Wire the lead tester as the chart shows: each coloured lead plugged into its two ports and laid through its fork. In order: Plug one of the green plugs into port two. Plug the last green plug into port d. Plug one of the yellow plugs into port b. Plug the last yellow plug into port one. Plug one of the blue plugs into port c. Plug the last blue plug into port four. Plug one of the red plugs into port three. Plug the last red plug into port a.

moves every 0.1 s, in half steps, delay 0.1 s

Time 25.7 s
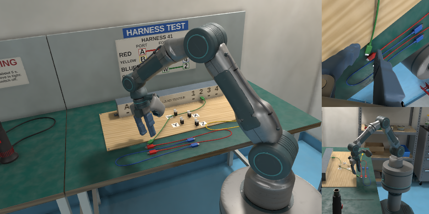C529 R480659479522596485579473444040e530549438

R504522500511502502483
R507544504520504505500
R506548502517504507500
R506534502511502505500
R506524499
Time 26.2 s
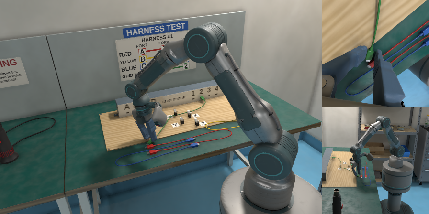C529 R480668480518598495578482440023e530549437

R505514497
R505508497
R505508497498500499490
hold
R505506497
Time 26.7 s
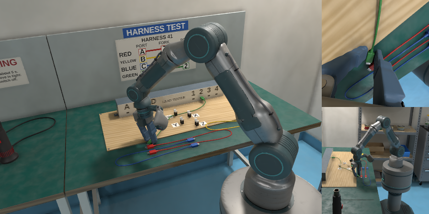C529 R481670480517598496578484440017e530548437

hold
R504498498
R503484497496500502500
R503468497493500505500
R501460498492500507500
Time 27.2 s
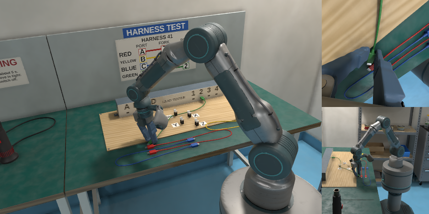C529 R481669479517598494578482440016e530549437

R503466500493500505500
R503480500495500503500
hold
hold
hold
